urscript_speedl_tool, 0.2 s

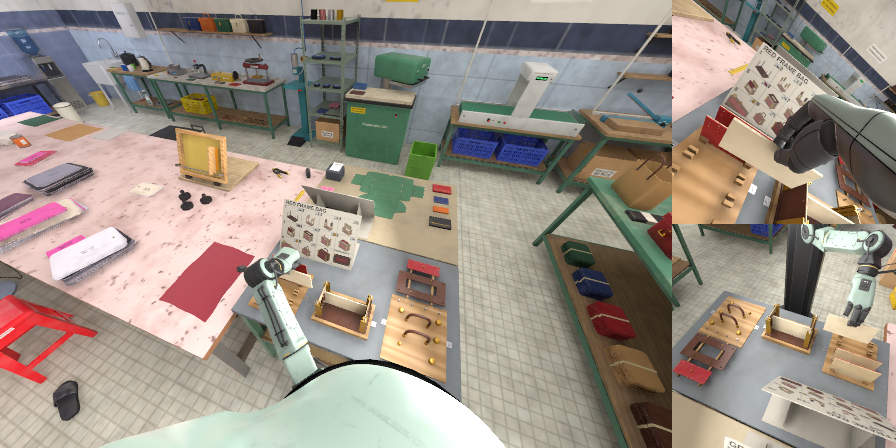R -192 779 505, 3 99 13, 33 -14 93, 0, tips 19 46 148, 30 65 150, 8 65 150, -13 51 67. Base. Head 23 46. Camera 1009, 0 72 70, 100 0 0

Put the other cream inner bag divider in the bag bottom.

speedl(in_tool([-0.227, -0.006, -0.092, -0.02, 0.03, 0.04]), a=5)
rq_move(255)
set_thumb([0.000, 0.000, 0.000])
set_index([0.000, 0.000, 0.000])
set_middle([0.000, 0.000, 0.000])
set_ring([0.000, 0.000, 0.000])
set_base([0.000, 0.000, 0.00])
set_head([0.00, 0.00])
